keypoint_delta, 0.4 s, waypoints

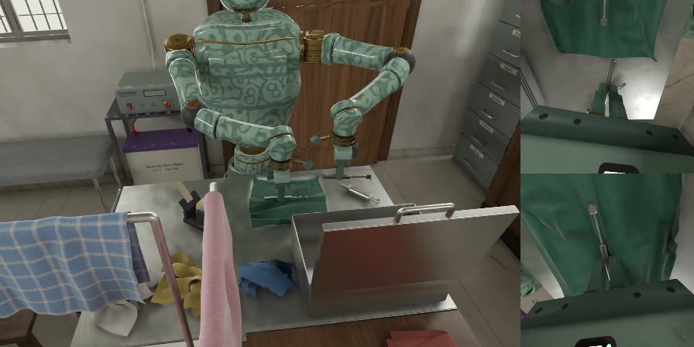R 44 747 893, 0 100 -1, 3 -1 -100, 9. L 230 679 911, 0 100 0, 14 0 99, 8. Base. Camera 769, -2 59 81, 100 3 0

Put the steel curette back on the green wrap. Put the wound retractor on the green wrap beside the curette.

R500505500499500513499500486 L500500500499499492501499508
